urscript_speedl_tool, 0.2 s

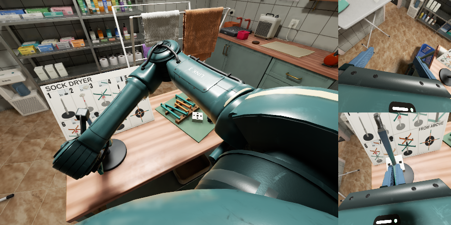R -253 380 287, -34 60 72, 90 -1 43, 8. L -561 226 -137, -63 63 46, 59 0 81, 110. Base. Head -43 44. Camera 554, 0 69 73, 100 0 0

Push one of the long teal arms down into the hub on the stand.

speedl(in_tool([0.026, -0.002, -0.011, -0.01, -0.05, 0.01]), a=5) # right
rq_move(255) # right
speedl(in_tool([0.000, 0.000, 0.000, 0.00, 0.00, 0.00]), a=5) # left
rq_move(0) # left
set_base([0.000, 0.000, 0.00])
set_head([0.00, 0.00])
